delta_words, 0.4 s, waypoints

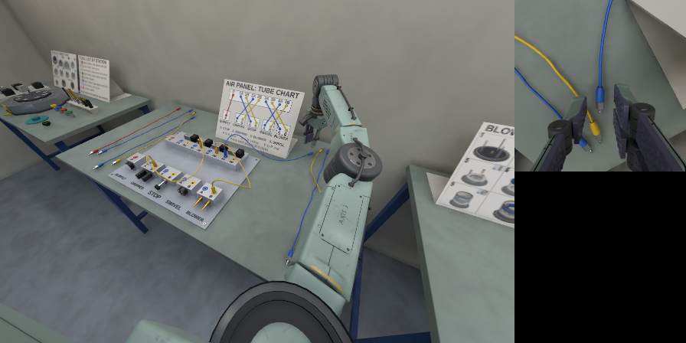R 246 446 660, 4 100 7, -47 -5 88, 27. Base. Camera 1354, 0 69 72, 100 0 0

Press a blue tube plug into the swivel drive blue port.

R right 3 down 8 away 5 tipaway 0 B500500500
